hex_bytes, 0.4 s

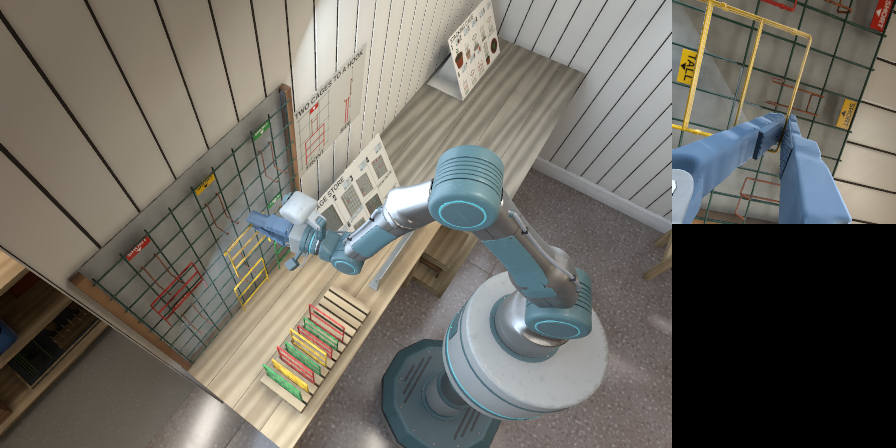R -178 899 532, -93 0 37, 0 -100 0, 2. Base. Camera 1467, 2 87 50, 100 -2 0

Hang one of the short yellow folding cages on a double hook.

7D380A8B0800800800FFF800800800
